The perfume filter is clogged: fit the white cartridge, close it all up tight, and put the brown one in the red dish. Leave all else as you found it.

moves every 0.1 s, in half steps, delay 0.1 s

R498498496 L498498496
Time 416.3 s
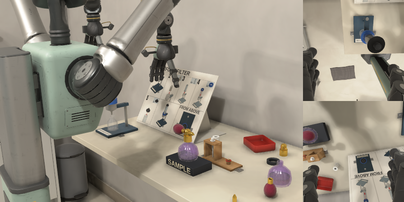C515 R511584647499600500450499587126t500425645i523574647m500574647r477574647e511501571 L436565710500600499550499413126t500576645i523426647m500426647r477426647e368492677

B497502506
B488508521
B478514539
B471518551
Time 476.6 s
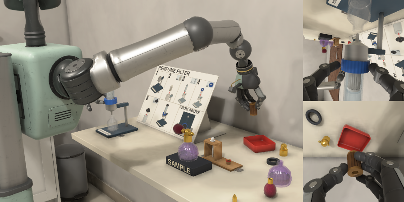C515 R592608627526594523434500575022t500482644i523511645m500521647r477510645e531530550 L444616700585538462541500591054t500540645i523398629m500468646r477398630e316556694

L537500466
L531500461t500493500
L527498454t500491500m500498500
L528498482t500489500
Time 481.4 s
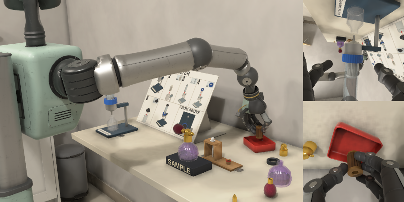C515 R600636634526594522434500575022t500482644i523511645m500521647r477510645e532546563 L433612713571537441564500577079t500549645i523406636m500453647r477407637e325566700

R498526496 L465462522
R500512497 L482480508i500496497r500496497
Lr500496497
R497498497 Li500496497r500496497
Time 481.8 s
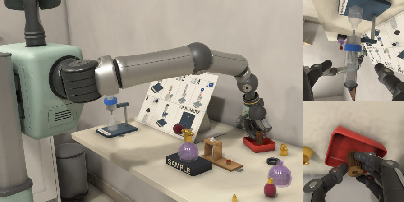C515 R601640634526594523434500575022t500482644i523511645m500521647r477510645e533550564 L427606718571537441564500577080t500549645i523403634m500452646r477402634e324563700

R497498497 Li500495496r500496496
hold
hold
R498500496
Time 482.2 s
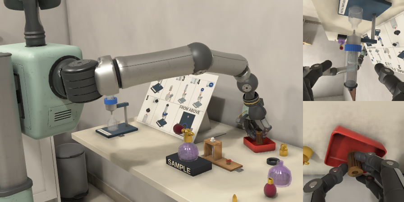C515 R601640634526594523434500575022t500482644i523511645m500521647r477510645e533550564 L427606718571537440564500577080t500549645i523398630m500452646r477399630e324563700

R498504496
R500506497
R500506497
R499506499
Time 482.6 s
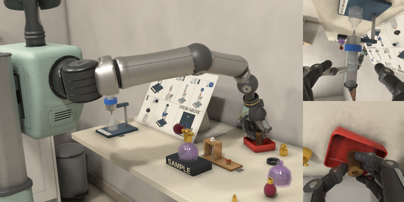C515 R601641634526594523434500575022t500482644i523511645m500521647r477510645e533551564 L427606718571537440564500577080t500549645i523397629m500452646r477398629e324563700

R498506496
R498506496
R498508496
R499510499
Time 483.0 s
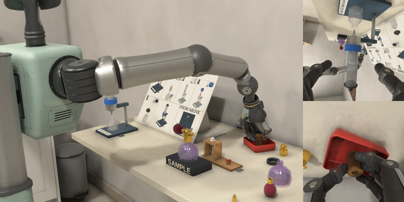C515 R601643634526594523434500575022t500482644i523511645m500521647r477510645e533552564 L427606718571537440564500577080t500549645i523397629m500452646r477398629e324563700

R500510497
R498498496
hold
hold
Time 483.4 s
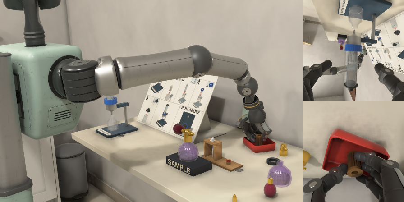C515 R601643634526594523434500575022t500481644i523511645m500521647r477510645e533552565 L426606718571537440564500577080t500549645i523397629m500452646r477398629e324563700

hold
hold
hold
R499498499500504500500t500505499m500491497
